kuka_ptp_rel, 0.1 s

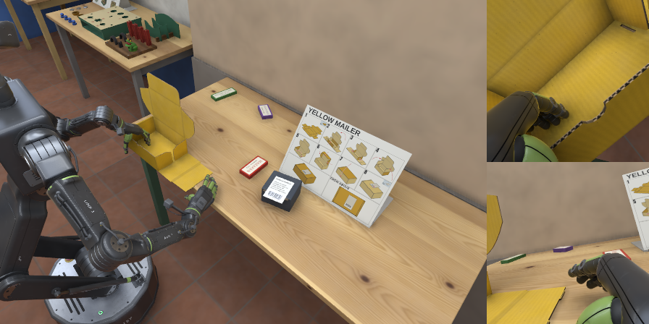R joints -3 61 -32 86 19 34 82, 448 -308 817, 38 81 -45, 87 -15 47, 96, tips 15 -12 123, 21 106 124, 4 106 125, -13 107 122, -28 104 103. L joints 20 19 -46 123 5 -99 49, 388 67 821, -8 0 -100, -100 3 8, 91, tips 15 6 124, 21 -100 125, 4 -99 125, -12 -101 122, -28 -100 104. Torso joints 417. Base. Camera -9 -1101 1808, 48 54 -69, 75 -66 0

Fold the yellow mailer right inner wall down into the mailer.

R: PTP_REL {A1 0.13, A2 -0.10, A3 -0.11, A4 -0.18, A5 -0.09, A6 0.07, A7 0.06}
L: PTP_REL {A1 0.03, A2 -0.03, A3 -0.01, A4 -0.06, A5 0.01, A6 0.00, A7 -0.01}
L: GRIP(94.1)
